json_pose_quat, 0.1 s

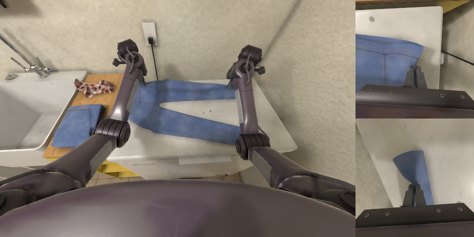R 650 -293 933, 25 -3 -97, -96 12 -25, 4. L 680 201 931, 18 -3 -98, 98 -12 18, 4. Base. Head 0 56. Camera 129 -1 1390, 55 0 -83, 0 -100 0
{"right": {"position": [0.650, -0.293, 0.933], "rotation": [0.085, -0.655, 0.744, -0.096], "gripper": 0.004}, "left": {"position": [0.680, 0.201, 0.931], "rotation": [0.070, 0.747, 0.658, 0.058], "gripper": 0.004}, "base": [0.000, 0.000, 0.000], "head": [0.000, 0.978]}

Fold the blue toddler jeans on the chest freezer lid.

{"right": {"position": [0.632, -0.290, 0.947], "rotation": [0.105, -0.652, 0.741, -0.119]}, "left": {"position": [0.666, 0.204, 0.944], "rotation": [0.087, 0.746, 0.656, 0.077]}}
